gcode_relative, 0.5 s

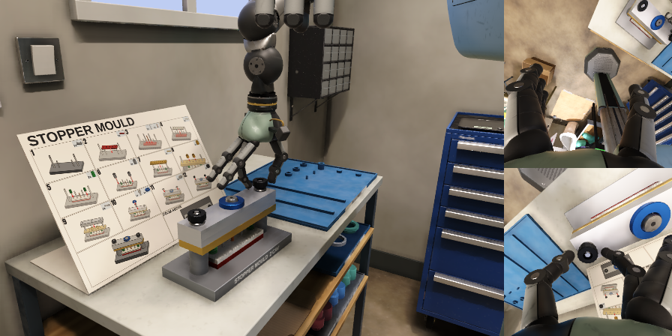R 455 -124 145, 1 0 -100, 76 65 1, 41, tips 0 -30 145, 23 103 128, 0 28 148, -23 104 128. L 373 241 446, 0 0 -100, 0 -100 0, 126, tips 0 76 145, 23 -74 147, 0 -74 147, -23 -74 147. Base. Camera 355 640 418, 15 -94 -31, -99 -15 1

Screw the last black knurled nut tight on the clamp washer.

T1 G91 G1 X-0.8 Y0.7 Z0.5 A-0.4 B1.0 C59.1 S42.6
T1 M100 (thumb) 0.0 4.1 0.2
T1 M100 (middle) 0.0 -1.2 -0.7
